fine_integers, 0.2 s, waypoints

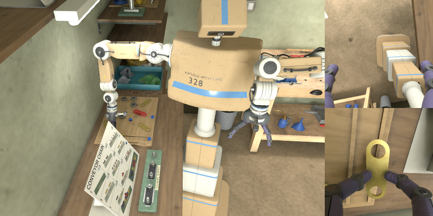R 143 -528 77, 27 9 -96, 89 34 29, 19, tips 0 -19 145, 0 16 145. L 356 200 444, 0 0 -100, 0 -100 0, 126, tips 0 75 146, 0 -74 147. Base. Camera 1121 74 1160, -75 -23 -63, -28 96 0
14281,-52779,7698,16704,24277,3446,1893,0,-1922,14509,0,1631,14532,35636,19996,44387,-31399,0,33,12610,0,7457,14601,0,-7407,14654,0,0,0

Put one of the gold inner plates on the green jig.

13925,-47907,8549,14864,25961,3245,424,0,78,13609,0,-1169,13031,35636,20047,44379,-31407,-2,39,12610,0,7457,14601,0,-7407,14654,-5,-4,1
